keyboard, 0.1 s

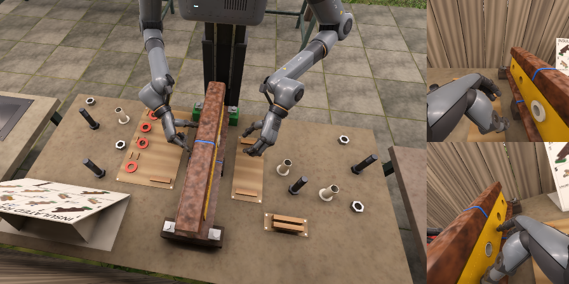R -74 682 420, 86 50 -13, -21 11 -97, 67, tips 17 -10 123, 29 103 125, 6 44 75, -13 40 67. L 119 657 390, -63 77 -3, -5 0 100, 49, tips 17 -14 124, 27 -79 125, 6 -79 124, -13 -40 66. Base. Camera 795, 0 86 51, 100 0 0

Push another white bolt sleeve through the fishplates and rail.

L> d24 r1 s4 q1 l1 x1
